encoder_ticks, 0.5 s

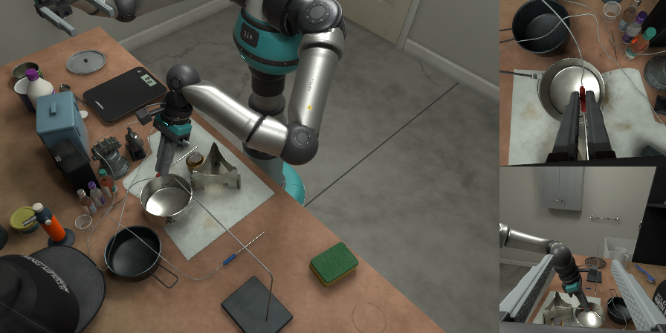R joints 64 33 -20 77 -51 89 -47, 442 -82 412, -12 99 -7, 99 12 -2, 80. L joints 62 37 -61 116 -132 102 69, 453 113 121, 43 5 -90, 9 -100 -1, 8. Torso joints 269. Camera 695 681 878, -42 -46 -79, -75 66 1
2774,2425,1826,2922,1466,3066,1511,80,2750,2468,1356,3370,552,3209,2830,8,269

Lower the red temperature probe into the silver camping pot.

2773,2426,1826,2922,1467,3066,1509,80,2766,2425,1311,3258,413,3096,2800,0,270
